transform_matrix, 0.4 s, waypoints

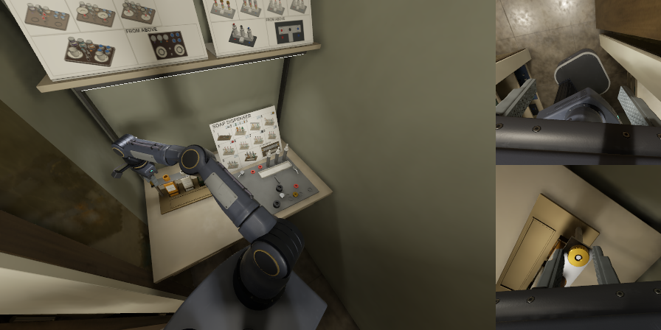R 671 -67 142, -1 0 -100, 95 30 -1, 37. L 169 386 390, 0 0 -100, 82 -57 0, 110. Base. Head -45 48. Camera 27 -55 779, 47 -47 -75, -71 -70 0
right matrix: -0.298 0.955 -0.009 0.671 0.955 0.298 0.005 -0.067 0.007 -0.007 -1.000 0.142; gripper: 0.037
left matrix: 0.570 0.822 0.000 0.169 0.822 -0.570 -0.004 0.386 -0.003 0.002 -1.000 0.390; gripper: 0.110
base: 0.000 0.000 0.000
head: -0.793 0.843

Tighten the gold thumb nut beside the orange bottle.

right matrix: -0.911 0.411 -0.007 0.671 0.411 0.911 0.006 -0.067 0.009 0.002 -1.000 0.142
left matrix: 0.570 0.822 0.000 0.169 0.822 -0.570 -0.003 0.386 -0.003 0.002 -1.000 0.390
